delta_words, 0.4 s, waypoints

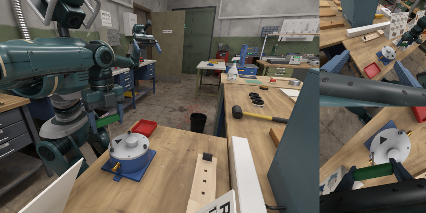R -167 248 421, 0 100 -1, 72 1 70, 79. L -55 49 838, 33 50 -80, -90 -8 -42, 110. Base. Camera 443, 0 40 91, 100 0 0

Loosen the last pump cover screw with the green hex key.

R right 1 away 1 cw 48 close 10 L right 0 B500500500
